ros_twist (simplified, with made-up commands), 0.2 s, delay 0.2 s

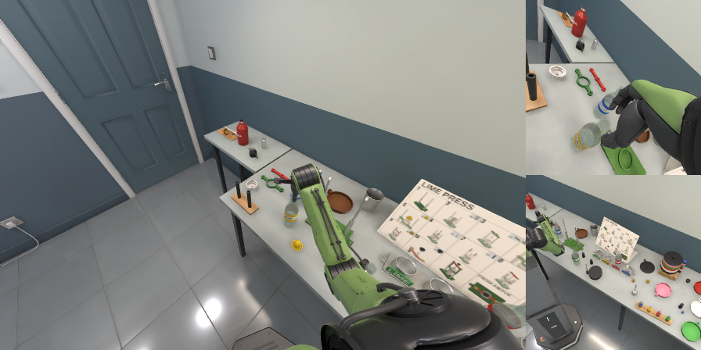R 541 -294 231, 0 0 -100, 86 -51 0, 50, tips 15 14 124, 24 79 125, 6 79 126, -10 40 66. Base. Camera 129 -25 783, 69 -22 -69, -30 -95 0

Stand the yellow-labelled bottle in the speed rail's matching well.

twist: {linear: {x: 0.001, y: 0.003, z: -0.011}, angular: {x: 0.00, y: 0.00, z: 0.00}}
gripper: {position: 0.048}
thumb: {thumb_x: 0.000, thumb_y: 0.012, thumb_z: 0.000}
index: {index_x: 0.000, index_y: -0.013, index_z: 0.000}
middle: {middle_x: 0.000, middle_y: -0.013, middle_z: 0.000}
ring: {ring_x: 0.000, ring_y: 0.000, ring_z: 0.000}
cmd_vel: {linear: {x: 0.000, y: 0.000}, angular: {z: 0.00}}
